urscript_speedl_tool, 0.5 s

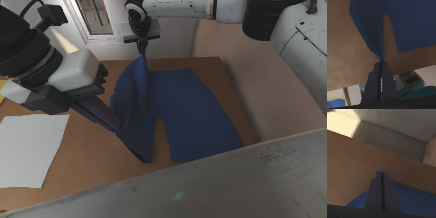R -96 382 557, -13 86 49, 97 0 25, 4. L -117 288 146, 26 96 1, 96 -26 7, 4. Base. Head -14 57. Camera 678, 0 84 54, 100 0 0

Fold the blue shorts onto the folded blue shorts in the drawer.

speedl(in_tool([-0.008, 0.091, -0.023, -0.04, -0.13, 0.07]), a=5) # right
rq_move(252) # right
speedl(in_tool([0.002, 0.157, 0.021, -0.22, -0.01, 0.00]), a=5) # left
rq_move(255) # left
set_base([0.000, 0.000, 0.000])
set_head([0.00, 0.00])
